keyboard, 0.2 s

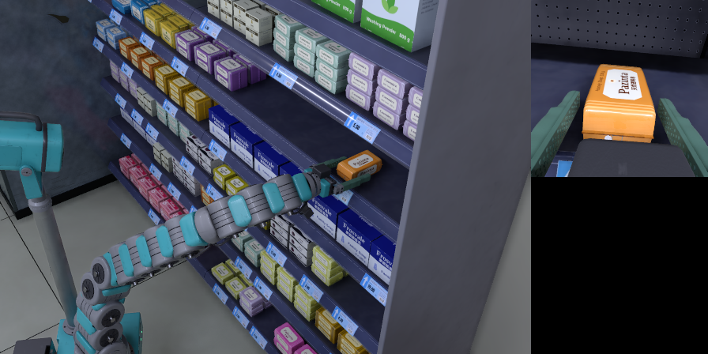R 224 983 1268, 81 12 58, 58 0 -81, 80. Camera 2080, 0 62 78, 100 1 0

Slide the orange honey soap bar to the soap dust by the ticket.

> a28 r3 s21
